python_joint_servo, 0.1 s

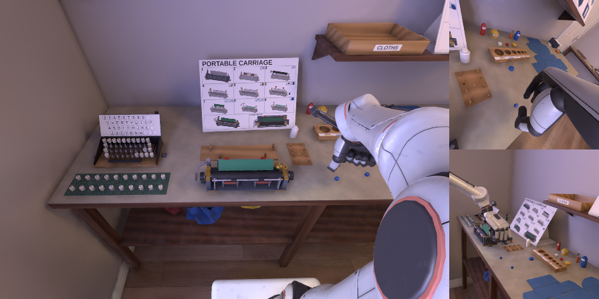R joints 24 -9 126 -42 42 43, 482 -241 85, -1 4 -100, 54 -84 -4, 11, tips 24 43 154, 25 90 156, 9 62 105, -14 57 93, -30 56 84. Torso joints 409. Base. Camera 22 154 628, 71 -2 -71, -2 -100 0
arm.servo_j([0.421, -0.154, 2.203, -0.732, 0.734, 0.753])
arm.gripper.move(0.011)
arm.move_thumb(0.024, 0.043, 0.154)
arm.move_index(0.025, 0.090, 0.156)
arm.move_middle(0.009, 0.062, 0.105)
arm.move_ring(-0.014, 0.057, 0.093)
arm.move_little(-0.030, 0.056, 0.084)
torso.move(0.409)
base.move(0.000, 0.000, 0.000)

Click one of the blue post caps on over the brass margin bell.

arm.servo_j([0.458, -0.109, 2.229, -0.829, 0.660, 0.900])
arm.gripper.move(0.012)
arm.move_index(0.025, 0.090, 0.157)
arm.move_little(-0.030, 0.056, 0.085)
